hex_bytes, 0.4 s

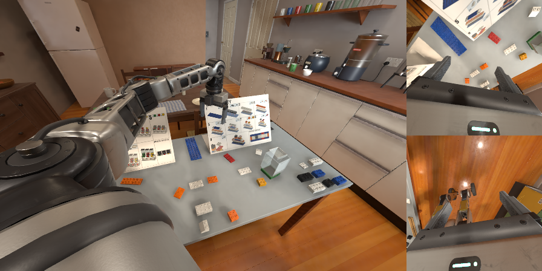R 347 318 -109, 0 100 0, 71 0 -71, 110. L 43 320 547, 0 100 0, 81 0 -58, 102. Base. Head 45 38. Camera 579, 0 61 79, 100 0 0

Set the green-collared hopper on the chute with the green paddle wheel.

80080080080080080000080080080080080080012B800800517800800
